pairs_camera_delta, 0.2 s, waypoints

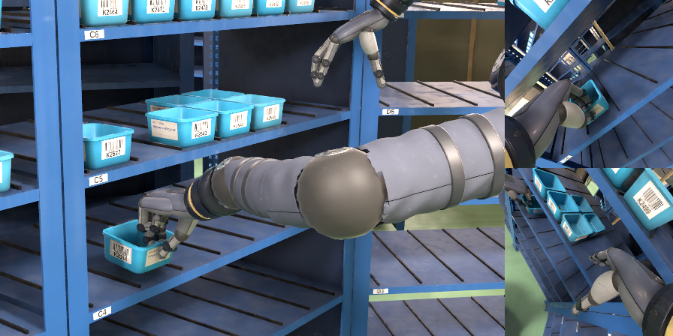R 180 -162 1564, -2 97 24, -99 -5 13, 96, tips 15 -12 123, 21 106 124, 4 106 125, -13 107 122, -28 104 102. L -143 124 1310, -34 83 44, 65 55 -53, 0, tips 15 -40 124, 23 -55 124, 5 -52 124, -10 -43 56, -22 -41 51. Camera 1263, 2 -97 -24

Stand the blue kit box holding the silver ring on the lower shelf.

R: position x=+0 y=+0 z=+0 | L: position x=-1 y=+2 z=+0 rotation rx=-1.2 ry=+0.7 rz=-1.7 thumb thumb_x=-1 thumb_y=-12 thumb_z=-4 index index_x=-1 index_y=+6 index_z=-2 middle middle_x=+0 middle_y=+7 middle_z=-4 ring ring_x=+0 ring_y=+0 ring_z=+0 little little_x=+0 little_y=+0 little_z=+0
